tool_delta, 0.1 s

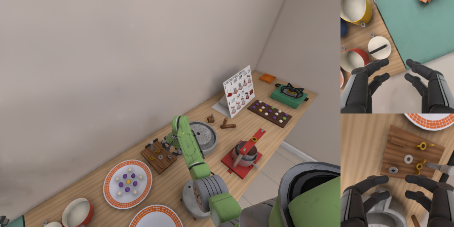R 7 764 487, -18 98 8, -85 -19 50, 31, tips 18 -24 131, 18 23 131, -18 24 130, -18 -24 131. L -623 656 84, 0 100 -1, -97 0 -24, 36, tips 19 26 147, 18 -26 146, -18 -25 146, -18 25 146. Base. Camera 845, 0 69 72, 100 0 0

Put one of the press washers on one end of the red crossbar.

R498494515506501510499t500500500i500500500m500500500r500500500 L500500500500500500500t500500500i500499500m500500500r500500500 B500500500
